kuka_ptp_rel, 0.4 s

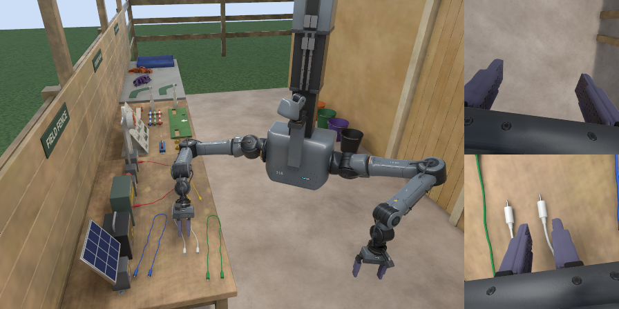R joints 55 78 -49 110 -65 -5 -91, 524 -388 72, 49 25 -84, 46 -89 0, 28. L joints -29 111 15 124 -60 4 -24, 395 402 23, 14 -6 -99, 37 -92 11, 94. Torso joints 327. Base. Camera 1463 249 1127, -80 -34 -50, -39 92 0

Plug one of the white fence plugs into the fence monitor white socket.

R: PTP_REL {A1 -0.14, A2 -1.78, A3 -0.48, A4 -1.48, A5 0.20, A6 -1.09, A7 -0.70}
L: PTP_REL {A1 0.06, A2 -0.01, A3 -0.02, A4 -0.06, A5 -0.05, A6 0.04, A7 -0.07}
